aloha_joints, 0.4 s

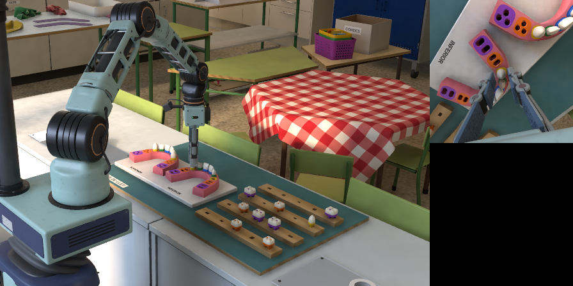R joints -30 49 -11 82 11 50 -128, 567 228 91, 0 0 -100, 58 81 0, 26. Torso joints 331. Base. Camera -650 -1184 882, 63 68 -37, 74 -67 2
[-0.526, 0.863, -0.191, 1.424, 0.185, 0.869, -2.239, 0.19, 0.331, 0.000, 0.000, 0.000]

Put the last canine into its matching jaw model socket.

[-0.425, 0.783, -0.211, 1.498, 0.190, 0.881, -2.242, 0.22, 0.331, 0.000, 0.000, 0.000]
